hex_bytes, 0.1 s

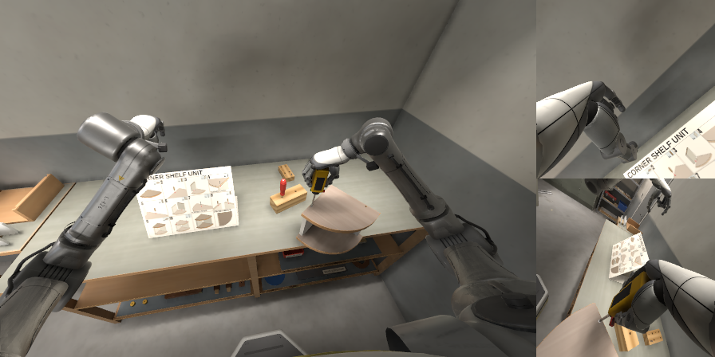R 173 465 445, -4 100 1, -98 -4 18, 35, tips 14 23 134, 25 74 135, 8 75 135, -12 72 131. L -352 344 508, -20 90 40, 6 41 -91, 42, tips 12 -11 131, 16 -91 132, 7 -47 80, -11 -44 71. Base. Head -9 45. Camera 812, 0 70 71, 100 0 0

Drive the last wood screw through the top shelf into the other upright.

7FE80479B800800800CE280080080080080080080080080080080080080080080080080080097D800800800800800800800800800800800800800800800800800
